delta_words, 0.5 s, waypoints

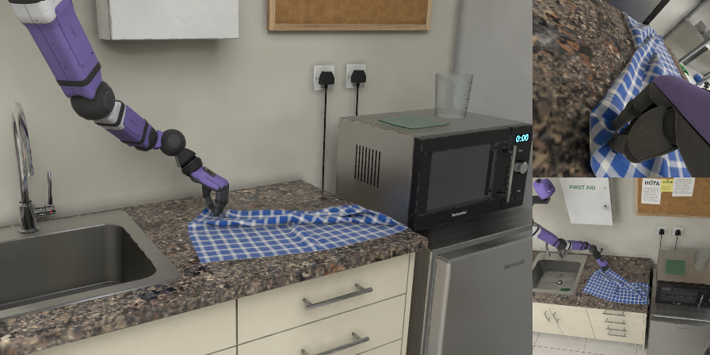R -139 531 1480, 4 100 -1, 100 -4 -9, 0, tips 15 40 124, 21 57 122, 3 51 124, -13 48 120, -28 54 107. Base. Camera 1451, 0 28 96, 100 -1 0

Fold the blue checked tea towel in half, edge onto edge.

R right 7 up 73 near 23 ccw 8 tipleft 4t500504498i499494498m501497498r500500500l500496499 B500500500
